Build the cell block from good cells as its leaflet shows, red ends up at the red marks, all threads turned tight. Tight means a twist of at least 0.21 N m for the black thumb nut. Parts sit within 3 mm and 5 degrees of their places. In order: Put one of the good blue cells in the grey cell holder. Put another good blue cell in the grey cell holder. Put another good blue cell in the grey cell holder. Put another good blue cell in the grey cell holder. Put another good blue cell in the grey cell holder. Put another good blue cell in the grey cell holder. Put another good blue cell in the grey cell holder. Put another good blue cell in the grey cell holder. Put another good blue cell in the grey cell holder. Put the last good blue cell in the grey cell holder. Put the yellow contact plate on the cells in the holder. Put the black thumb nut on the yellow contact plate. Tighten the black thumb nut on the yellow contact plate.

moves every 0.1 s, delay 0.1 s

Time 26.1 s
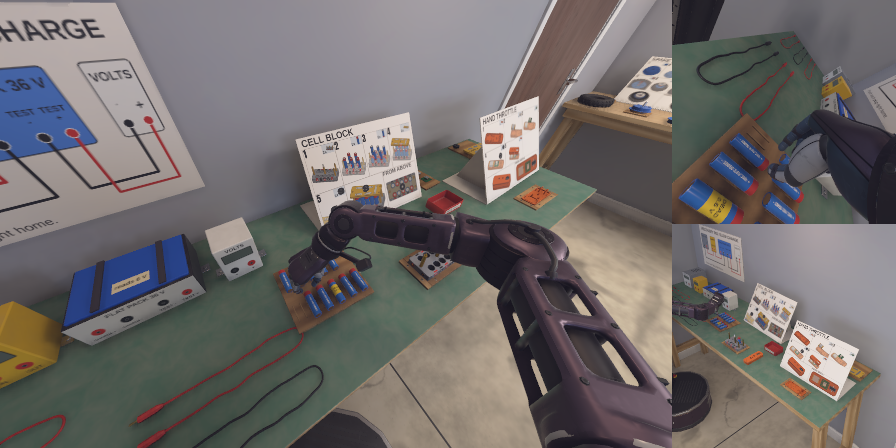C544 R482621317493599512414500449011t513523604i513556606m506536562r492534555l482533550e563570300

R498523499
R499517499
R499511499
R500506499
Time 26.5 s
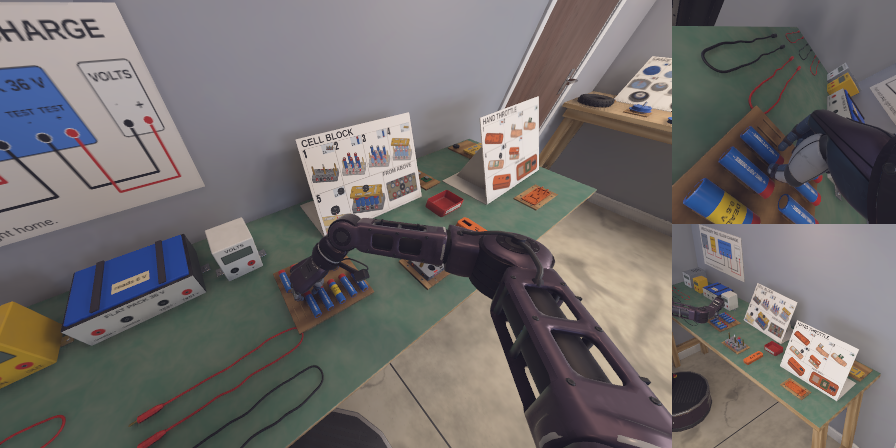C544 R481629317493599512414500449011t513523604i513556606m506536562r492534555l482533550e562575299

R499504500
R499502500
hold
R500500499
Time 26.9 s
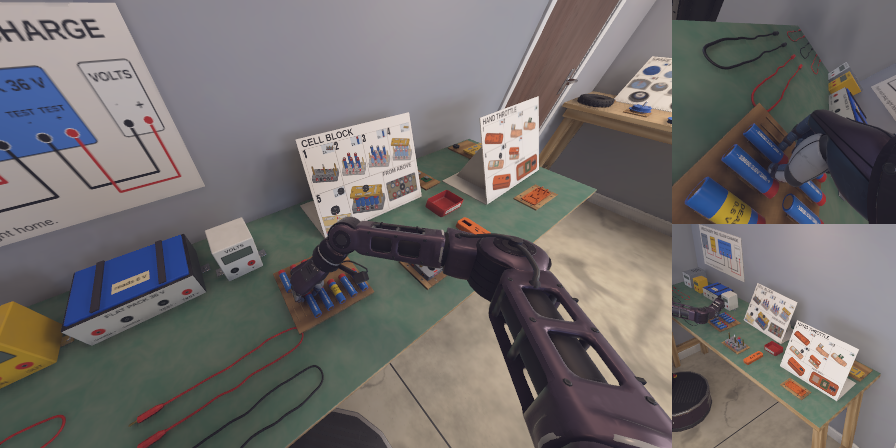C544 R481630317493599512414500449011t513523604i513556606m506536562r492534555l482533550e562576299

Rt500504500i500493499
hold
Rt500504500i500494500
Rt500502499i500497499l501500499
R499497499499500500500m500500499r500500499
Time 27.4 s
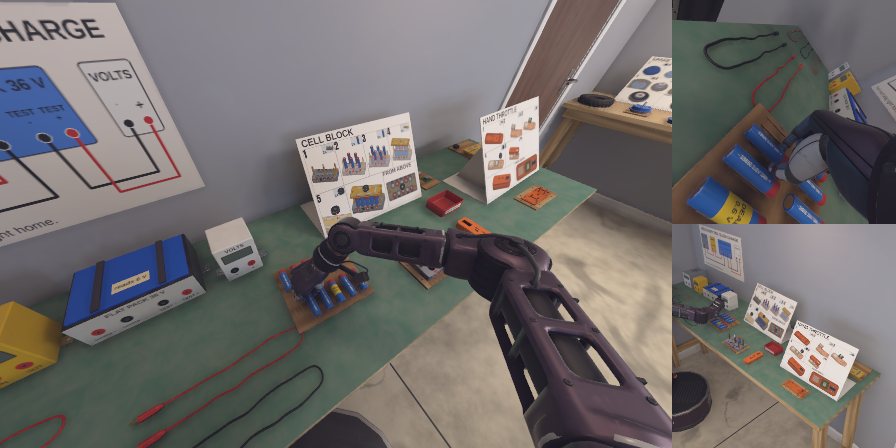C544 R481630317493599512414500449007t513525605i513552606m506536562r492534555l482533550e562576299

R500493499497500498500m500500498r500500498l500500498
R501489498495500497500
R502486496494500496500
R502485493494500496500e498488503
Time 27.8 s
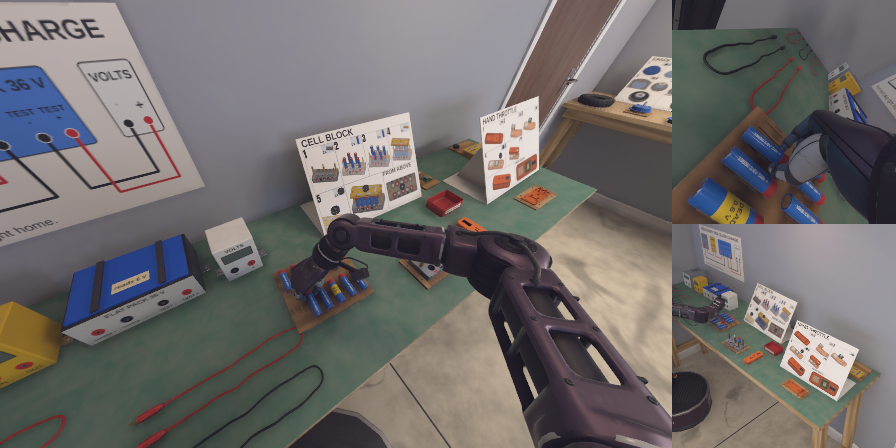C544 R482627316496600507414500450008t513524604i513552605m506537561r492534554l482533548e562573300

R503485491494500497500e501487502
R505487489494500497500
R506488488494500496500
R505491490495500497500
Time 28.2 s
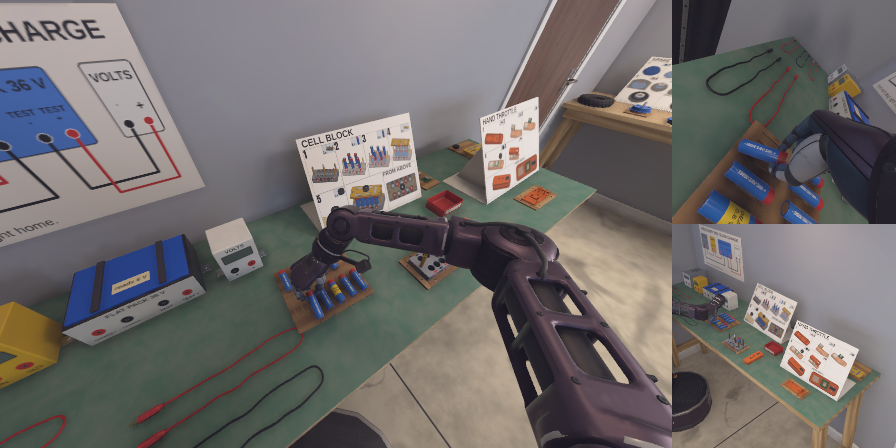C544 R484622313500600499414500450007t513524604i513552605m506537560r492534554l482533548e562569301

hold
R500499498
hold
hold
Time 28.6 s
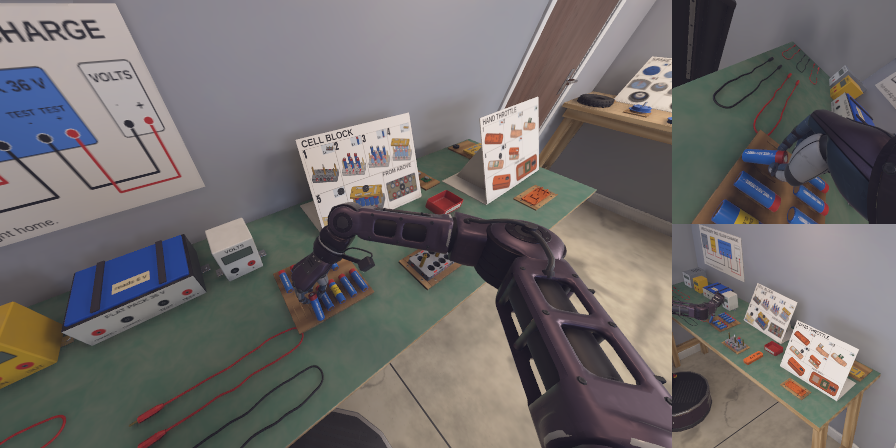C544 R485620311502600496414500450007t513524604i513552605m506537560r492534554l482533548e563569300

hold
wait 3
Rt501507499i501495499m500500498r500500499l501501499
R500499499t501510498i501492498m500500497r500500498l501501498
R501493500i501491497r500500498
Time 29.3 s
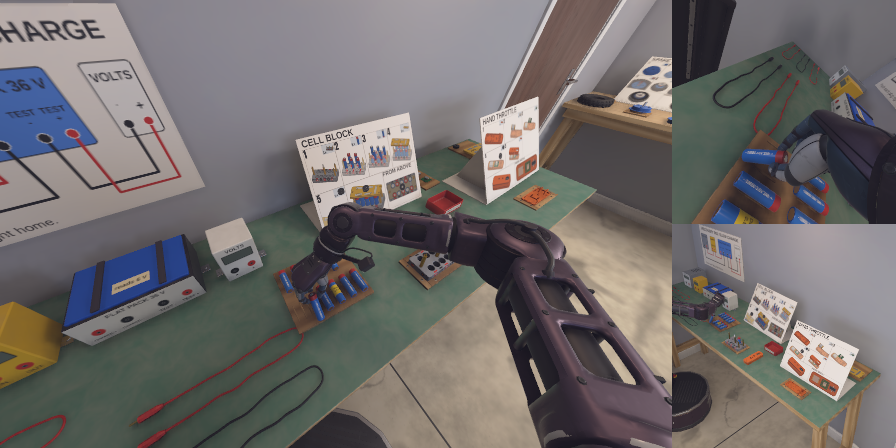C544 R485620311502600496414500450007t513524604i513552605m506537560r492534553l482533548e563569300

R504485501t501510498i502490497m500500497r500500498l500500498
R512473504501502500500r500500498l500500498
R523465508503504501500t501510497m500500497r500500498
R540468514506507503500
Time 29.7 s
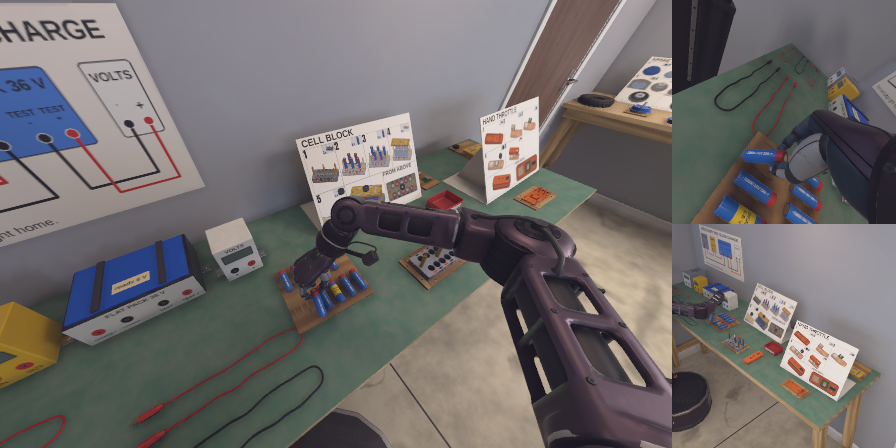C544 R489613312502600497413500451006t513526605i514552605m506537556r492534550l482534545e568564299

R553475519508511505500i501490497m500500498r500501498l500501498e550485475
R560482521509513505500
R561483522510514504500
R561484522511514503500m500501499r499501499l500501499
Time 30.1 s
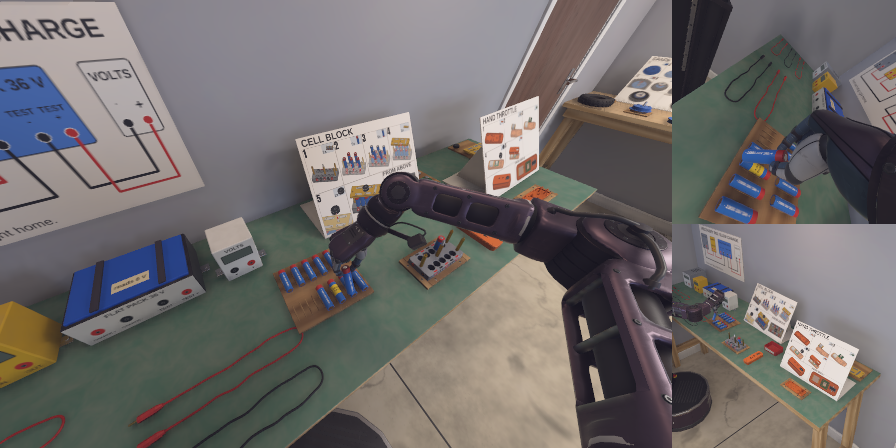C544 R510603320496600508406499465006t513526604i513552605m506537554r492535548l482535543e588559287

R559484522511513503500
R560486522511513503500e533496463
R561487522511514502500
R561490523512514501500
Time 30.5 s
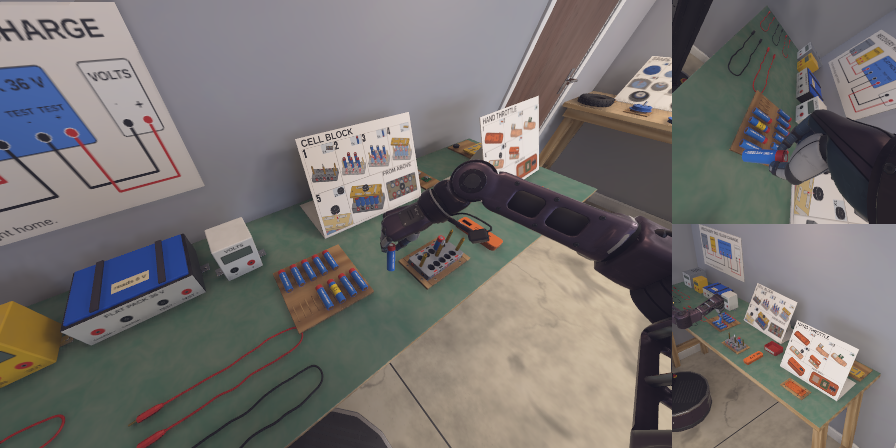C544 R534597330494597524402498483006t513526604i513552605m506538553r491536547l482535543e601559273

R561493523512514501500
R561496523512514500500
R560497523511513500500
R557498521511513499500e509502482
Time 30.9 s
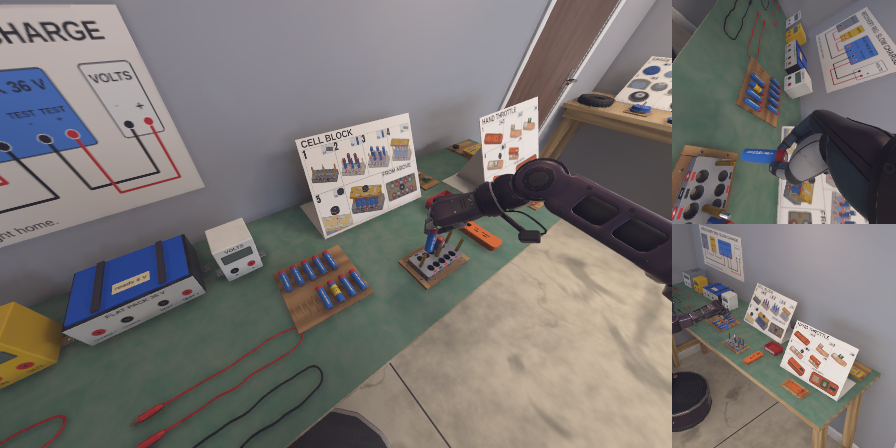C544 R559595340499591540400498502006t513526604i513552605m506538553r491536547l482535543e607561263

R550500519510512499500e506501488
R537504514507509499500e504502490
R522510508504505499500
R509511503502502499500
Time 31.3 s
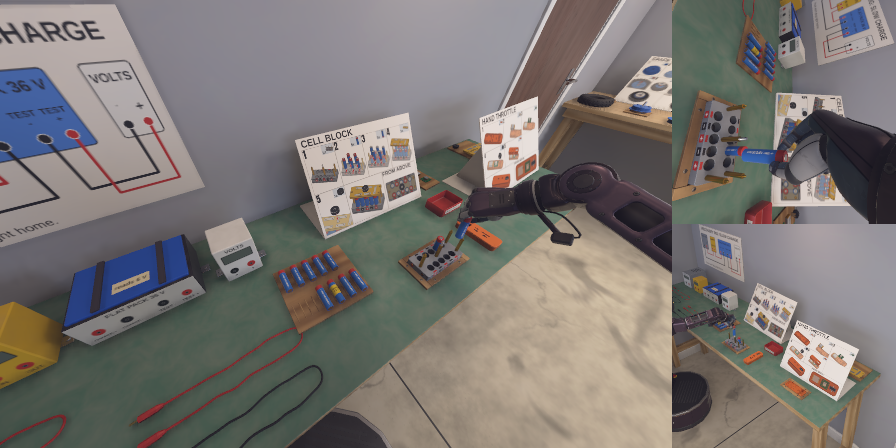C544 R577595347505587550401497515006t513526604i513552605m506538553r491536547l482535543e609561260

R502508501501501499500
R499504500
R498502500
R498501499
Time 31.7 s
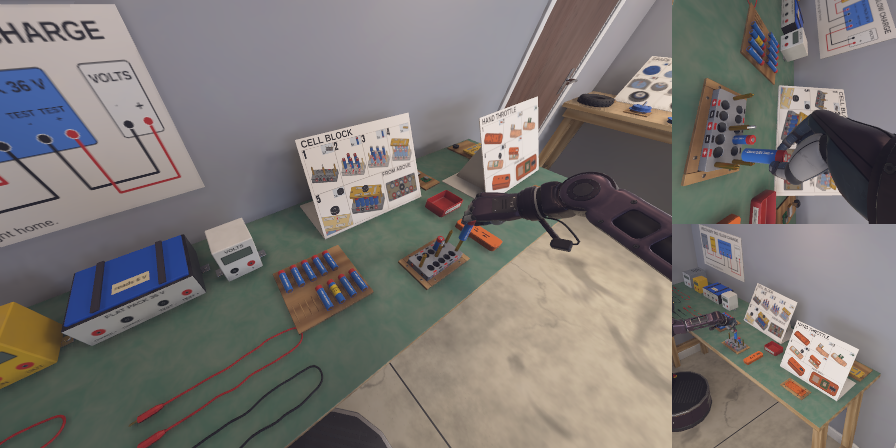C544 R580599348507586551401497517006t513526604i513552605m506538553r491536547l482535543e609562259

hold
hold
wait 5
R498503499502500501500
R498509499504500502500
